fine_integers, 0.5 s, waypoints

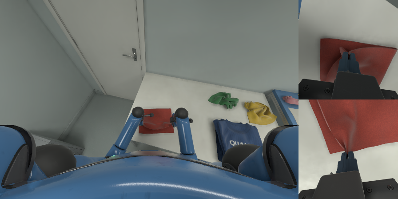R 369 -197 872, 6 0 -100, 100 0 6, 3. L 381 69 868, 8 0 -100, 100 0 8, 4. Base. Head 0 57. Camera 100 0 1652, 54 0 -84, 0 -100 0
36896,-19673,87168,21844,21927,683,300,38082,6872,86763,21788,21899,848,380,0,0,0,-3,9995

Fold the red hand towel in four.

35785,-19663,84254,22123,22201,94,135,37034,6871,84042,22051,22162,139,152,6,0,-1,25,10000
